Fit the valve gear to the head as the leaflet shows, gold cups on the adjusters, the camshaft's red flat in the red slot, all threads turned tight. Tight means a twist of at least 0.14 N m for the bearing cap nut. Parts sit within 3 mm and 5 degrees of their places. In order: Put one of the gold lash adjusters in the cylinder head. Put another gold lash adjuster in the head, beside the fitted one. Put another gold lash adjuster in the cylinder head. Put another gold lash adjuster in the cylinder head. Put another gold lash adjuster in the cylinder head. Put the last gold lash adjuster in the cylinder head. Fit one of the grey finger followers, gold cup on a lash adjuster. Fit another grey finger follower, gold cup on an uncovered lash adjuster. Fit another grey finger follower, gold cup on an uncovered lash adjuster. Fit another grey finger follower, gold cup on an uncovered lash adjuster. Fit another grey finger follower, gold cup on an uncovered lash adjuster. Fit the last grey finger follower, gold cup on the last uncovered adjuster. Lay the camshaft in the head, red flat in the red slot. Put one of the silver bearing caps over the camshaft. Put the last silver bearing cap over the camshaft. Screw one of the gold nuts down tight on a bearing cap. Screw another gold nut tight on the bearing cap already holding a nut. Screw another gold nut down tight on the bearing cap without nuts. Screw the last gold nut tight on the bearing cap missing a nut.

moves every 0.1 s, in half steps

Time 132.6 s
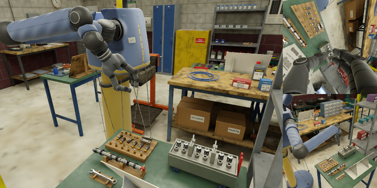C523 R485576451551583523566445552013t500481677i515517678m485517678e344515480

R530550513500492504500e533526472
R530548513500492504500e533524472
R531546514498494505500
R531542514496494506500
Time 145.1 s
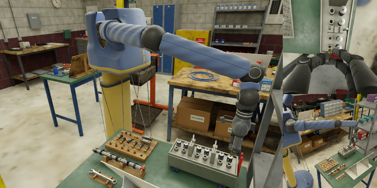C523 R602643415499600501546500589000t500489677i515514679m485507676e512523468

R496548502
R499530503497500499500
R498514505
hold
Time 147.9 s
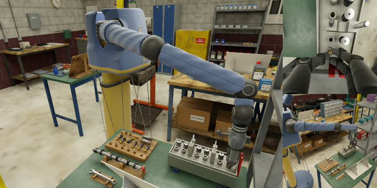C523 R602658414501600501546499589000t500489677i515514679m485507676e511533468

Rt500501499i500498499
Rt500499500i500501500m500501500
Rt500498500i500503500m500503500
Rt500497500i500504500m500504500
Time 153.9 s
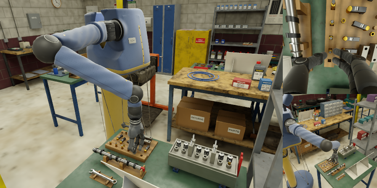C523 R487676458499600500547501589016t500481677i515518678m485518678e399529450

R499516503
R502506504
R500500504
hold
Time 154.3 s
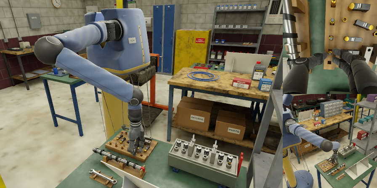C523 R487679459499600500546501589016t500481677i515518678m485518678e400530450

Rt500505500i500495500m500496500
Rt500506500i500494500m500495500
hold
Rt500506500i500494500m500495500
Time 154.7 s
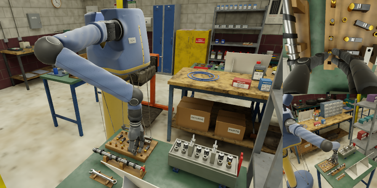C523 R487679459499600500546501589007t500485677i515514679m485514678e400530450

Rt500501499i500499499m500495500
Rm500495500
R501498502t500500499m500495500
Rt500504499i500496499m500500499
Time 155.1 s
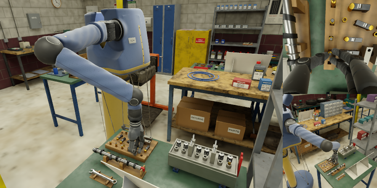C523 R487679459499600500547501589004t500486677i515514678m485509678e400530450

Rt500507498i500494498m500499498
Rt500508497i500493498m500499498
Rt500506498i500493498
Rm500499500
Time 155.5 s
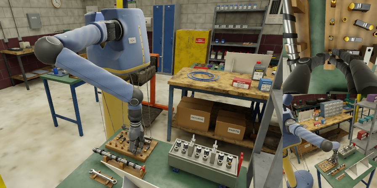C523 R487679459499600500546501589000t500489676i515514679m485508676e400530450

hold
hold
R499484503
R501466502
R507442501
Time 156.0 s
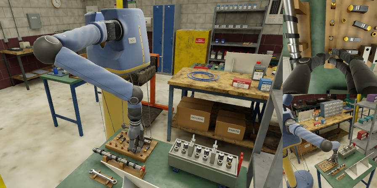C523 R487676459499600500547501589000t500489676i515514679m485507676e398529450

R516424497
R535420490e511468495
R559422479
R581432471
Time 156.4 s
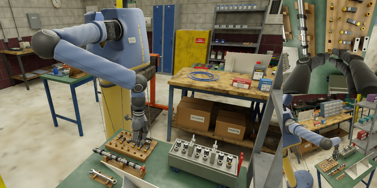C523 R495660456500600500546500589000t500489676i515514679m485507676e400523450

R592444466
R596450465e585476483
R595450467i500492497
R595448467
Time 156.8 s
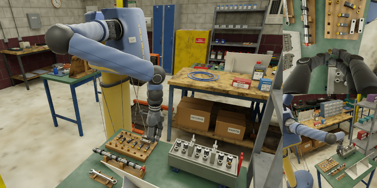C523 R515649448499600500546500589000t500489676i515514679m485507676e418517447

R595448467
R595448467e586478496
R597448466e592474499
R597450466e591478502
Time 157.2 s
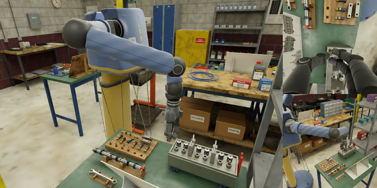C523 R536639440499600500547500589000t500489676i515514679m485507676e437512446

R597450466e590484505
R597456466e596488508
R600464465e603492512
R602472464e607496517
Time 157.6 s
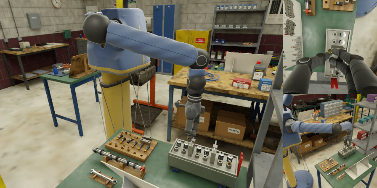C523 R558630432499600500546500589000t500489676i515514679m485507676e457509448

R604480463e614502522
R602488464e616508528
R599496466e619516533
R585516470e608530534
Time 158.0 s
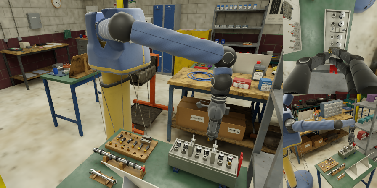C523 R580628424498600501546500589000t500489676i515514679m485507676e482509454

R570538474e597542534
R551562481e580554531
R534576489
R518576496
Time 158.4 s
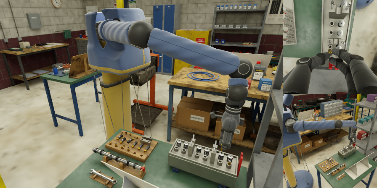C523 R593640419498600501546500589000t500489676i515514679m485507676e499518461

R506566499
R498550501
R497534503
R497516503
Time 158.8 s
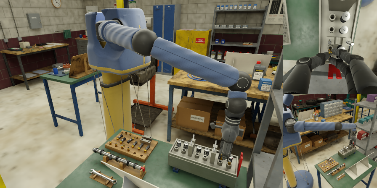C523 R594652419499600500547500589000t500489676i515514679m485507676e502526462

hold
hold
Rt500504499i500491497
hold
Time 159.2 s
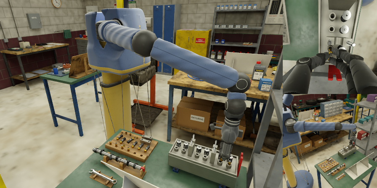C523 R594653419499600500546501589000t500489676i515514679m485507676e501526462

R499496503500502500500
hold
hold
R495500504503500497500
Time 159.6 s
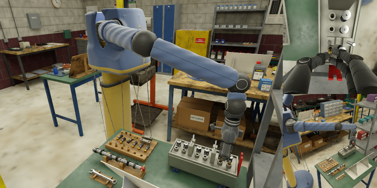C523 R594653418499600500547501588000t500488677i515513679m485507676e501526462

R492502506506500495500
R491504504506500495500
R496506506
R498508505
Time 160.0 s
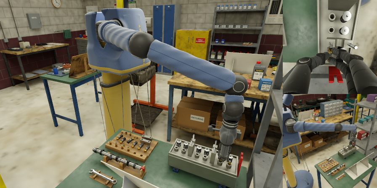C523 R593655419502600504547496588000t500488677i515513679m485507676e498528460

R500510504
R500512504
R500510504
R499504503
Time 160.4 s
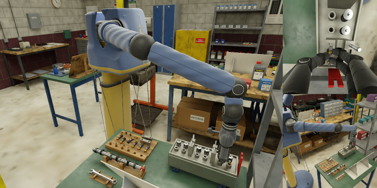C523 R593658419502600504547496588000t500488677i515513679m485507676e499530461

hold
hold
hold
hold
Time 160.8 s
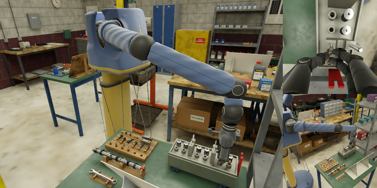C523 R593658419502600504547496588000t500488677i515513679m485507676e499530461

Rt500503498i500494497
Rt500501499i500498499
Rt500499500i500501500m500501500
Rt500498500i500502500m500503500
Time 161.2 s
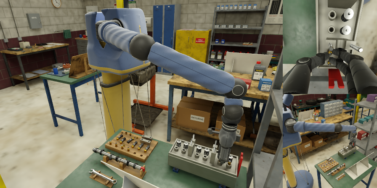C523 R593658419502600504547496588001t500487677i515514679m485507676e499530461

Rt500497500i500503500m500504500
Rt500496500i500504500m500505500
Rt500495500m500505501
Rt500497500i500501499m500505501
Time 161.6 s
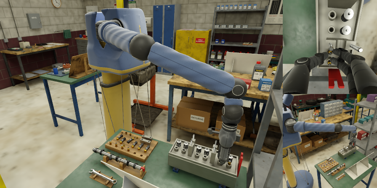C523 R593658419502600504547496588010t500483677i515518679m485512676e499530461

Ri500499499m500504501
Rm500503501
Ri500499500
hold
hold
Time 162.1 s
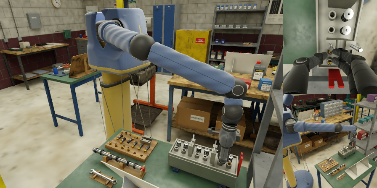C523 R593658419502600504547496588013t500482677i515517678m485516678e499530461

R499482503
R499468503
R499460503
R498464505
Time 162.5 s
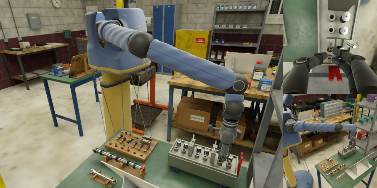C523 R593652419502600503547496588013t500482677i515517678m485516678e498527460

R498476505
hold
hold
hold
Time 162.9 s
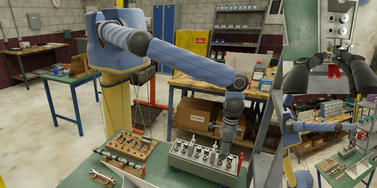C523 R593651419502600504547496588013t500482677i515517678m485516678e497526460

hold
hold
hold
R499484503
R499470503e511484506
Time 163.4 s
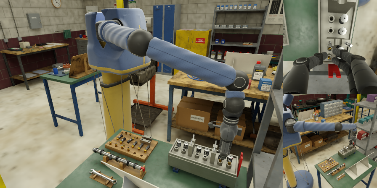C523 R593649419502600504547496588013t500482677i515517678m485516678e497525460

R494452505e500474500
R484440509t500498500i500501500m500502500
R460444518
R438456528t500499500
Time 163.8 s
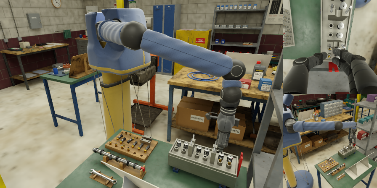C523 R587638421502600503547496588015t500480677i515518678m485518678e490517456

R415476535501500502500i500501500
R405488542
R399496544501500502500e402492475
R399500544e405492480
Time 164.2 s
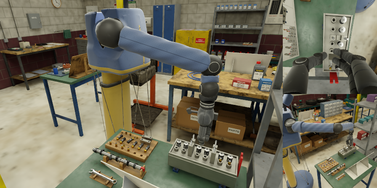C523 R566636429502600502547497588016t500480677i515518678m485518678e467513449

R399504544501500502500
R399512544
R401516543501500502500
R403524543e421512495
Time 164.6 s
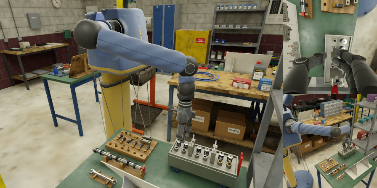C523 R545639438502600501547498588016t500480677i515518678m485518678e445514446

R403528543501500502500
R405530542501500502500
R402534541
R404532540499500503500e421518506
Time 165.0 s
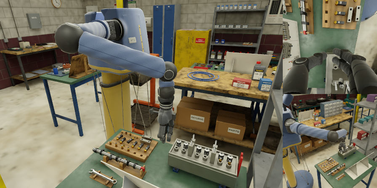C523 R524646446501600501547499588016t500480677i515518678m485518678e426517446

R404532540e420516508
R407532541e422520512
R407532541e421520515
R405532542499498503500e422520516
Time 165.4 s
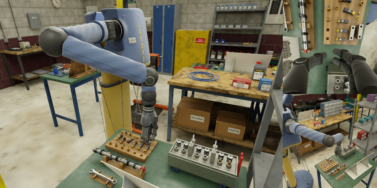C523 R503654454500600500547500588016t500480677i515518678m485518678e408521448

R405532542e418518518
R407534541e418520522
R413530536e423514524
R423528533e434514524
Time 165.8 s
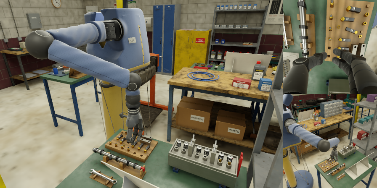C523 R483661461499600500546500589016t500480677i515518678m485518678e391524453

R447534524
R471542513
R490538507
R497528503
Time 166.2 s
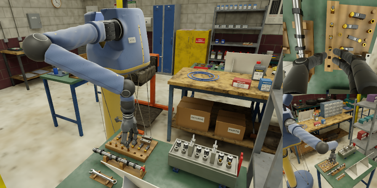C523 R478670464499600500546500589016t500480677i515518678m485518678e387527454

R499514503
hold
R500496504498500501500
hold
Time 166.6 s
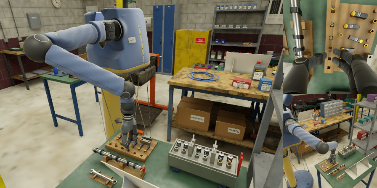C523 R477671464499600500546501589016t500480677i515518678m485518678e387528454

hold
hold
hold
R499504503
R497512503
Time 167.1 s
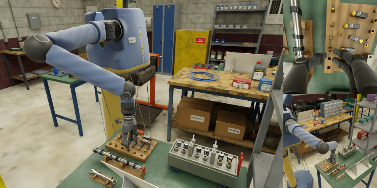C523 R478672464499600500546501589016t500480677i515518678m485518678e388528454

R497522503500502500500
R499526503
R499524503
R501516502
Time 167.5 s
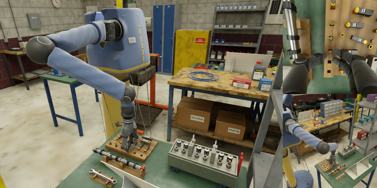C523 R477677464499600500547501588016t500480677i515518678m485518678e390530453

R499506503
hold
hold
Rt500505500i500495500m500496500
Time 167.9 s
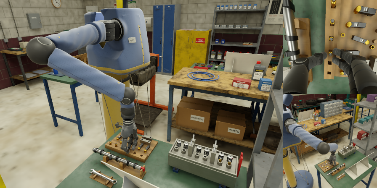C523 R477679464499600500547501588016t500480677i515518678m485518678e390531453

hold
Rt500505500i500495500m500496500
Rt500505500i500494500m500496500
Rt500505500i500498500m500496500
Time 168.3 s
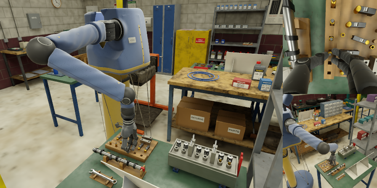C523 R477679464499600500547501588006t500485677i515514679m485514678e390531453

Rt500500499i500499499m500496500
Rt500499499m500495500
Ri500499499m500495500
Rt500504499i500497499m500500499
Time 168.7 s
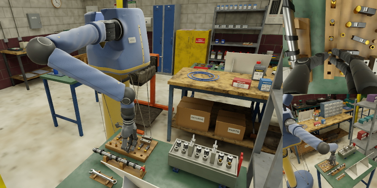C523 R477679464499600500547501588004t500485677i515514678m485509678e390531453

Rt500507498i500495499m500499499
Rt500508497i500494498
Rt500506498m500499499
hold
